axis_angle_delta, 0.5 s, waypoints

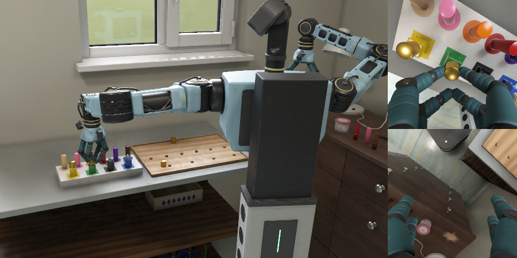R 422 -240 1121, 0 0 -100, 57 82 0, 112, tips 19 -66 131, 19 66 131, -19 66 131, -19 -66 131. L 233 596 872, 0 0 -100, 70 -72 0, 16, tips 19 16 130, 19 -17 131, -19 -5 127, -19 6 127. Base. Camera -1201 407 1552, 92 -12 -36, -11 -99 3

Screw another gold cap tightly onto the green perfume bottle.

right position: 0.0 0.0 0.0; ring: 0.0 0.0 0.0
left position: -0.3 2.4 -0.2; rotation: 0.00 0.00 -1.00 77.6; gripper: 0.1; thumb: 0.0 -2.5 -1.3; index: 0.0 3.8 -2.4; middle: 0.0 2.4 -1.6; ring: 0.0 -2.4 -1.6
base: 0.0 0.0 0.0
